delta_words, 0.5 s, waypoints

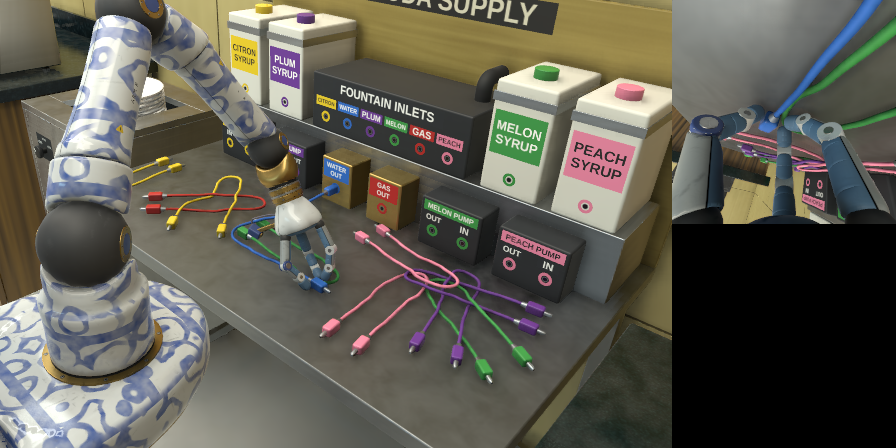R -5 632 928, 39 85 -34, 70 -4 71, 19, tips 0 -34 146, 7 5 146, -8 5 147. Base. Camera 648, 2 49 87, 100 -4 0

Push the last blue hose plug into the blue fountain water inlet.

R right 1 down 1 near 7 open 9t500496501i510499504m500500500 B500500500
